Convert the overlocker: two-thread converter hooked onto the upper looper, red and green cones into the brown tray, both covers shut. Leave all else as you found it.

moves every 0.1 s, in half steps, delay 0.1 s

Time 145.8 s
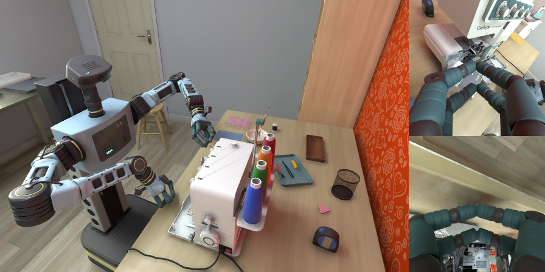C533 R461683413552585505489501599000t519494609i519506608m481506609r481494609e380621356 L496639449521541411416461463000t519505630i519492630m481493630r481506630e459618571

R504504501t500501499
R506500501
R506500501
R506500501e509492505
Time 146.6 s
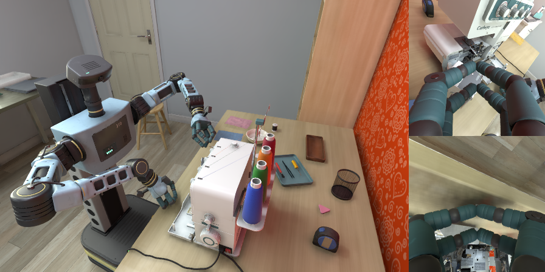C533 R463684413552585507487500599000t519493609i519506609m481507609r481494609e381621357 L496639449521541411416462463000t519505630i519492630m481493630r481506630e459618571

R500500500
hold
hold
Rt500500499i500499499
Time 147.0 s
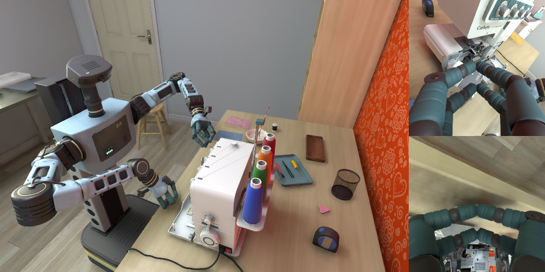C533 R463684413552585507487500599000t519493609i519506609m481507609r481494609e381621357 L496639449521541411416461463000t519505630i519492630m481493630r481506630e459618571

hold
R498498500
R498494500498500500500t500499500i500500499m500500499r500500499
R498490500t500497501i500504500m500504500r500496500
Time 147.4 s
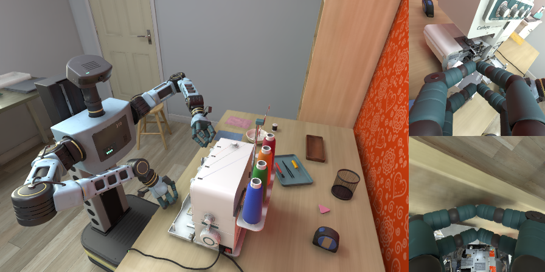C533 R463684413552585507487500599000t519493608i519506608m481507609r481494609e381621357 L496639449521541411416461463000t519505630i519492630m481493630r481506630e459618571

R498490502492500499500t500495501i500506501m500506500r500494500
R500494502483500496500
R501496504475500495500
R501498504471500496500m500501500
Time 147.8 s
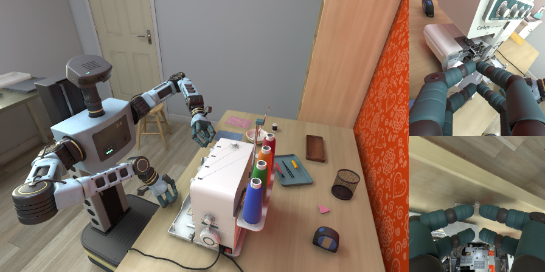C533 R463683413553585503487504599006t519489609i519511609m481511609r481489609e383620357 L496639449521541411416461463000t519505630i519492630m481493630r481506630e459618571

R501498504475500497500
R501500504482500498500
Rt500501500i500499500m500499500r500501500
hold
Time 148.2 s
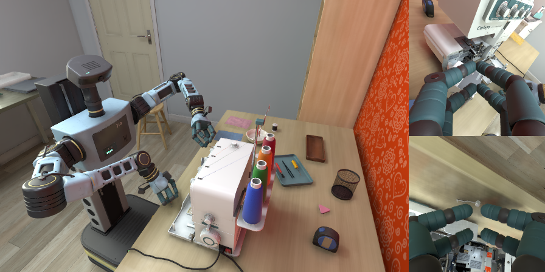C533 R464683414554583491487518597008t519488609i519512609m481512609r481488609e388618360 L496639449521541411416461463000t519505630i519492630m481493630r481506630e459618571

R498498500498500498500
hold
hold
hold
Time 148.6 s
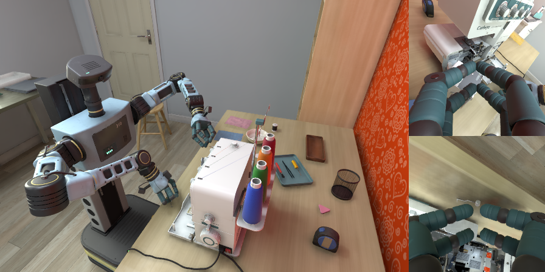C533 R464683414555583489488521597007t519489609i519511609m481511609r481488609e389617361 L496639449521541411416461463000t519505630i519492630m481493630r481506630e459618571

hold
hold
hold
hold
